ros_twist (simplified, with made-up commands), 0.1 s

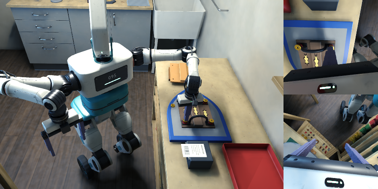R 359 -359 1005, 0 0 -100, 0 100 0, 128. L 479 266 872, 0 0 -100, -47 -88 0, 0. Base. Camera 1015 -493 1829, -58 47 -66, 61 79 2

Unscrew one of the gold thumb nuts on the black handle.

right_twist: {linear: {x: 0.000, y: 0.000, z: 0.000}, angular: {x: 0.00, y: 0.00, z: 0.00}}
right_gripper: {position: 0.128}
left_twist: {linear: {x: -0.004, y: 0.000, z: 0.000}, angular: {x: 0.03, y: 0.03, z: 2.25}}
left_gripper: {position: 0.000}
cmd_vel: {linear: {x: 0.000, y: 0.000}, angular: {z: 0.00}}
